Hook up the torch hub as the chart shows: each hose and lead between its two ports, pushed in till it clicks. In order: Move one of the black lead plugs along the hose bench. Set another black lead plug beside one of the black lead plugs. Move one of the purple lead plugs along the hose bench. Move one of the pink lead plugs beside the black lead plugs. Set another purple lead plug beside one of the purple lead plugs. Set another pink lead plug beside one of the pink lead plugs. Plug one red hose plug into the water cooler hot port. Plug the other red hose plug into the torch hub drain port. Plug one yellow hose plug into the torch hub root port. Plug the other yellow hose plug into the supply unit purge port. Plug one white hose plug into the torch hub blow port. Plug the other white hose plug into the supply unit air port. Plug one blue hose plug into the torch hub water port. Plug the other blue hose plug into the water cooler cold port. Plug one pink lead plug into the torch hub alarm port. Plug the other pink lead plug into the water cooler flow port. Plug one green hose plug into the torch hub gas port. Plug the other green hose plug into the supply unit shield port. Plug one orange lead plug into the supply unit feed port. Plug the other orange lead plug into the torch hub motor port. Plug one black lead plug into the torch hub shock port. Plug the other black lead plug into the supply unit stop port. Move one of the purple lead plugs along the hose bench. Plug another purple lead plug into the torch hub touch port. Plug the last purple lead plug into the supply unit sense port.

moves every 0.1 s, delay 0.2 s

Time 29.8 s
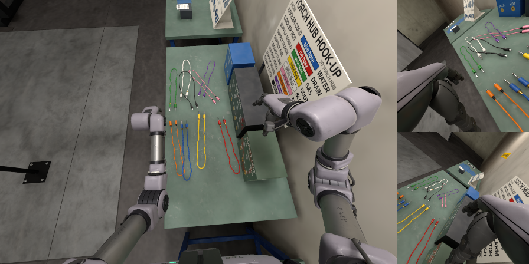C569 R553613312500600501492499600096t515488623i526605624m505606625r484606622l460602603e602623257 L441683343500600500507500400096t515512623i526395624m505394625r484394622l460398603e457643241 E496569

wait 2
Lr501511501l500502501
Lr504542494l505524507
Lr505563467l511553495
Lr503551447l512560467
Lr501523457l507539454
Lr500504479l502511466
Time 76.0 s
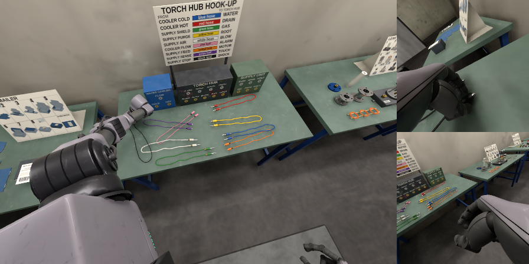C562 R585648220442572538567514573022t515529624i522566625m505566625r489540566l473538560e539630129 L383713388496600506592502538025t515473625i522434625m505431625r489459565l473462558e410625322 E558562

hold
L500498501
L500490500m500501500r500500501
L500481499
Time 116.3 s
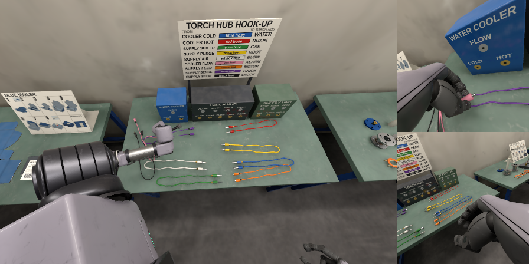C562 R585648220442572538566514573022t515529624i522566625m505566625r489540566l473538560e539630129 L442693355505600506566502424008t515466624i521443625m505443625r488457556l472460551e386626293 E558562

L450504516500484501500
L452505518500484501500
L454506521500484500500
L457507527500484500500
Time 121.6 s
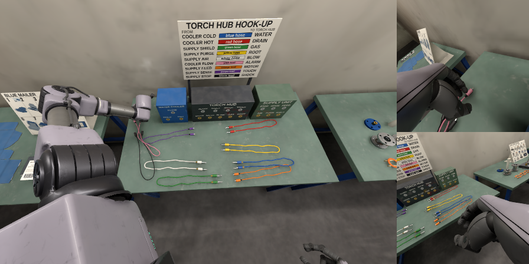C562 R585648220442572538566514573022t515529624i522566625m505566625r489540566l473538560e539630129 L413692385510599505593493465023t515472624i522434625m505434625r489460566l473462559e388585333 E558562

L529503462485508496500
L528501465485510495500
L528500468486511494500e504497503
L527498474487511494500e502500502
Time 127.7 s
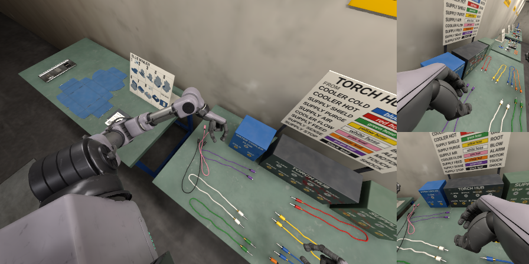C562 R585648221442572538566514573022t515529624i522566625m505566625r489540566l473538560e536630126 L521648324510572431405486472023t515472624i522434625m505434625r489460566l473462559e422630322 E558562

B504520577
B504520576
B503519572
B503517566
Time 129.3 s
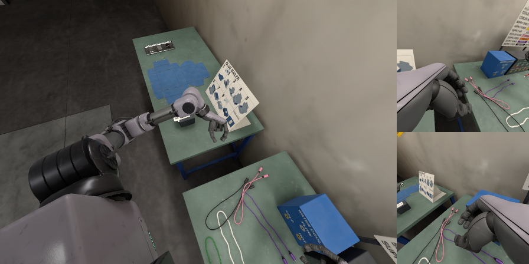C562 R585648220442572538566514573022t515529624i522566625m505566625r489540566l473538560e539630129 L521648323510572431405486472023t515472624i522434625m505434625r489460566l473462559e418630321 E558562

hold
E493500
E471501
E438502
E404503
E376504
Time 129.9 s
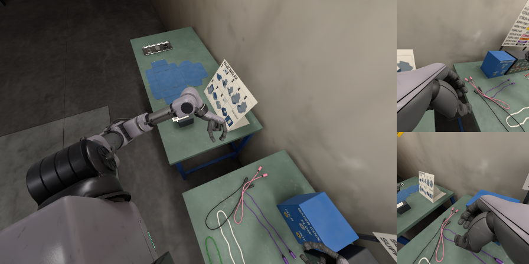C562 R586648229439572532559514579022t515528624i522566625m505566625r489540566l473538560e549630134 L512648325516572432408486463023t515472624i522434625m505434625r489460566l473462559e410630313 E552562

E361505
E359505
E372504
E399503
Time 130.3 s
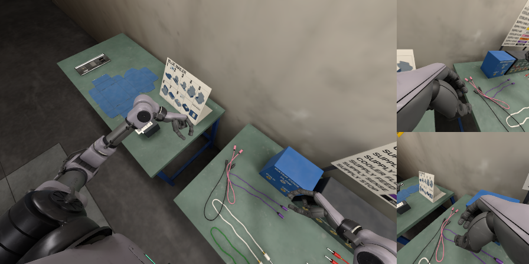C563 R578647277431572496509514599022t515528624i522566625m505566625r489540566l473538560e596630176 L464647320549572451441486421023t515472624i522434625m505434625r489460566l473462559e383630257 E521563

E435502
hold
hold
hold
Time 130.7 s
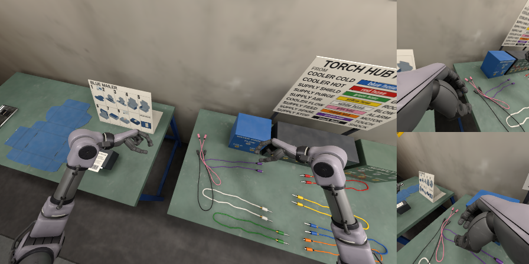C564 R559647302437572472475514596022t515529624i522566625m505566625r489540566l473538560e611630214 L438647304563572471472486405023t515472624i522434625m505434625r489460566l473462559e384630217 E501564

hold
hold
hold
R509504500
R521510499
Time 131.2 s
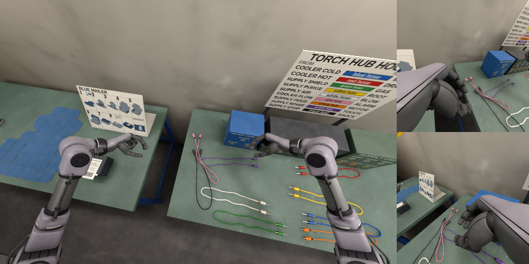C564 R558647303437572471473514595022t515528624i522566625m505566625r489540566l473538560e611630215 L437647303563572471473486405023t515472624i522434625m505434625r489460566l473462559e384630215 E500564

R535516498501502498500
R544521498502503495500
R550524498503504493500
R551524498504505493500
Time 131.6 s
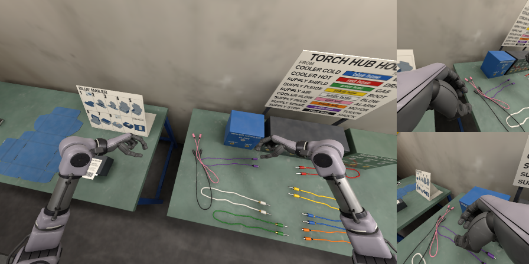C564 R572654303439575474476514596022t515528624i522566625m505566625r489540566l473538560e621620211 L437647303564572471473486405023t515472624i522434625m505434625r489460566l473462559e384630215 E500564

R552524497504506491500
R551523497504506490500
R550523497504506490500
R550524497504507490500
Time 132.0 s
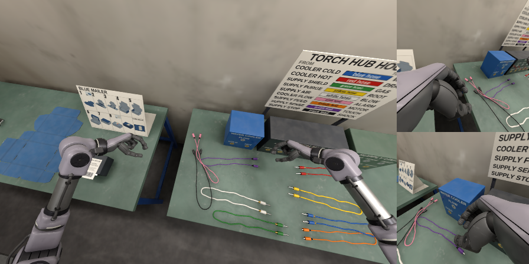C564 R594664302447583483485511598022t515528624i522566625m505566625r489540566l473538560e629607206 L437647303564572471473486405023t515472624i522434625m505434625r489460566l473462559e384630215 E500564

R549523496504507489500
R547523496504506489500
R548523495504506489500
R548524493504506488500
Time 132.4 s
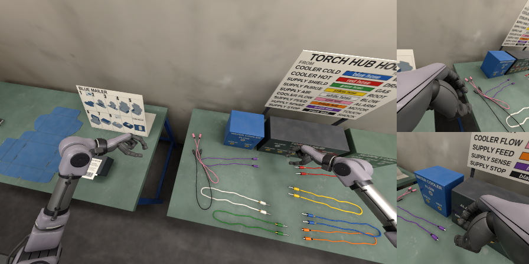C564 R618676301460592493496506600022t515528624i522566625m505566625r489540566l473538560e632602204 L437647303564572471473486405023t515472624i522434625m505434625r489460566l473462559e384630215 E500564

R548524492504505488500
R548526493503505489500
R548527497503505490500
R546530500503505491500
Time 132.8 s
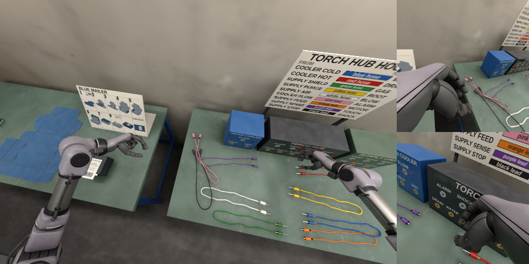C564 R639686298475597501505500600022t515528624i522566625m505566625r489540566l473538560e630605202 L437647303563572471473486405023t515472624i522434625m505434625r489460566l473462559e384630215 E500564

R538532503502504493500
R529534506501503494500
R516529506501502495500
R506522503
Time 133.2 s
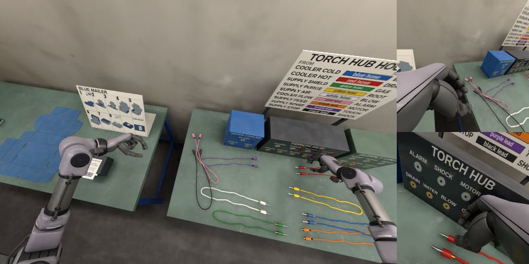C564 R654698299484599504509497600022t515528624i522566625m505566625r489540566l473538560e623618210 L437647303563572471473486405023t515472624i522434625m505434625r489460566l473462559e384630215 E500564

R501512501
hold
R500500501
hold
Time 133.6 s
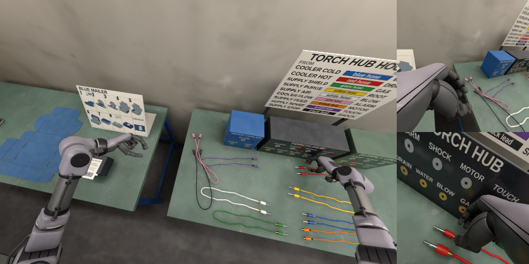C564 R656704300486599505510496599022t515528624i522566625m505566625r489540566l473538560e619622214 L437647303563572471473486405023t515472624i522434625m505434625r489460566l473462559e384630215 E500564

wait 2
R498506500500498500500
R495513500500497500500
R493517500500496500500
R493519500500496500500
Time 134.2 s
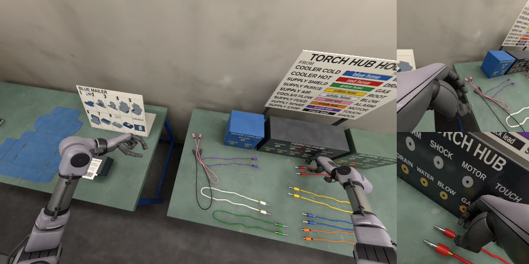C564 R655706300486599505508496600022t515528624i522566625m505566625r489540566l473538560e618623216 L437647303563572471473486405023t515472624i522434625m505434625r489460566l473462559e384630215 E500564

R497515500
R499510500500499500500
R500505500
hold
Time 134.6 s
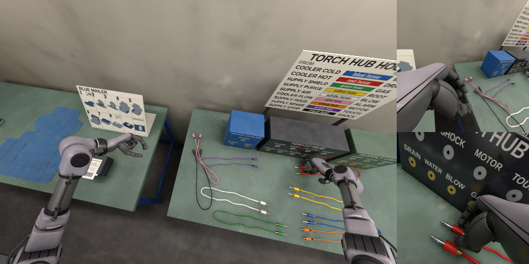C564 R653713300486599504504496600022t515528624i522566625m505566625r489540566l473538560e614626222 L437647303563572471473486405023t515472624i522434625m505434625r489460566l473462559e384630215 E500564

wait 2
Rt500503500i500497500m500498500
Rt500504500i500496500m500496500
Ri500496500
Rt500504500i500496500m500496500
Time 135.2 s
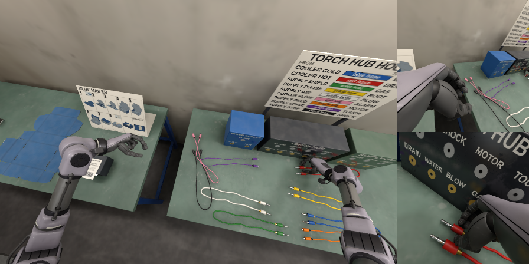C564 R653713300486599504504496600020t515529624i522564625m505564625r489540566l473538560e614626222 L437647303563572471473486405023t515472624i522434625m505434625r489460566l473462559e384630215 E500564

R499501500500500500500t499504500i500496500m500496500
Rt499505500i500495500m500496500
Rt500503500i500499500m500496501
Rt500500499m500496501
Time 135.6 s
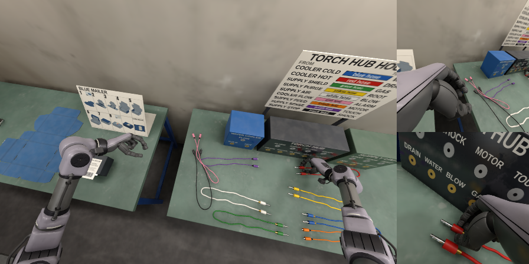C564 R653713300486599504504497600013t515531625i522560625m505559625r489540566l473538560e614626222 L437647303563572471473486405023t515472624i522434625m505434625r489460566l473462559e384630215 E500564

Rt500500499m500495500
Rt500509498i500495499m500498499
Rt502524492i499489496m500493495r500500498l500500498
Rt504536485i499483493m500487492r500500497
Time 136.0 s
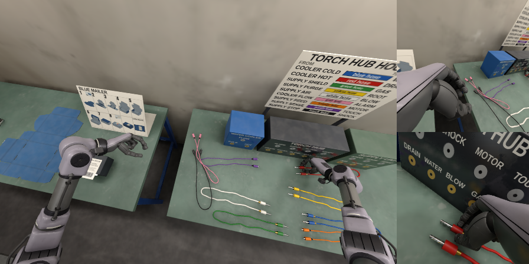C564 R653713301486599504504496600012t515530624i522559625m505556626r489540566l473538560e614626222 L437647303563572471473486405023t515472624i522434625m505434625r489460566l473462559e384630215 E500564

Rt505537482i498481492m500483491l500500497
Rr500500497
Rt505536482r500500497l500500498
Rt505536482i498480492l500500498
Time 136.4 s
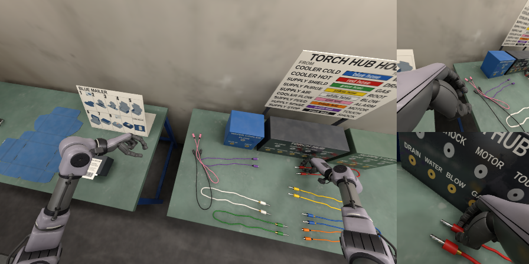C564 R653713300486599504504496600008t515535624i521559625m505556625r489540563l473538557e614626222 L437647303563572471473486405023t515472624i522434625m505434625r489460566l473462559e384630215 E500564

Ri498479491m500483490r500500497l500500498
hold
R498497499t504532486i499482493m500485492r500501497l500501498
R496487498t504527489i499485494m500487494l500501498
